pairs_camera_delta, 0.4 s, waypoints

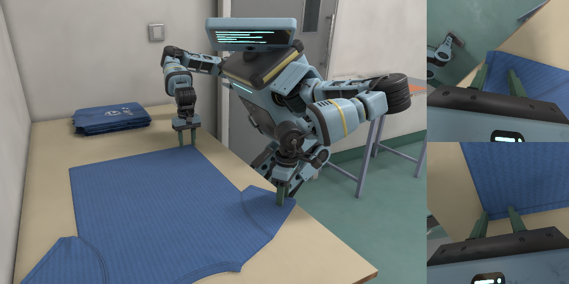R -110 6 1334, 1 91 41, -89 19 -40, 43. L 213 172 973, 0 91 41, -49 36 -80, 43. Base. Camera 572, 0 -91 -41

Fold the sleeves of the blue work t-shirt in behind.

R: position x=+0 y=+9 z=+5 | L: position x=+0 y=+10 z=+3 rotation rx=+0.0 ry=+0.0 rz=+0.0
